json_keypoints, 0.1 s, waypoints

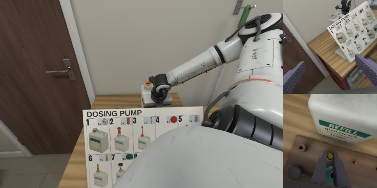R 332 -537 69, 23 -25 -94, -73 -68 0, 14. L 426 120 347, 12 -87 -48, -98 -3 -21, 128. Head -58 35. Camera 117 -75 560, 43 -69 -58, -85 -53 0
{"right": {"points": [304.2, -507.3, 181.8, 344.3, -525.8, 68.9, 319.5, -548.7, 68.9]}, "left": {"points": [410.9, 224.5, 404.6, 353.4, 118.1, 332.1, 498.2, 122.0, 362.7]}, "head": [-1.012, 0.615]}

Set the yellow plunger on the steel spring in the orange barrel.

{"right": {"points": [304.4, -506.8, 220.9, 343.6, -528.0, 108.5, 321.3, -548.4, 108.6]}, "left": {"points": [410.4, 224.0, 404.6, 353.4, 117.4, 332.1, 498.1, 121.9, 362.7]}, "head": [-1.000, 0.615]}
